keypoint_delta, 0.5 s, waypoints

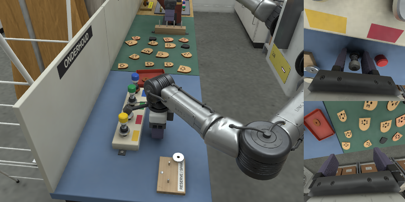R 86 366 1125, 0 100 0, 10 0 99, 94. L 27 590 608, 0 100 0, 10 0 100, 41. Camera 608, 1 61 79, 100 -1 0

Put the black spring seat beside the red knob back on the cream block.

R500500500 L500503500496500460504500540
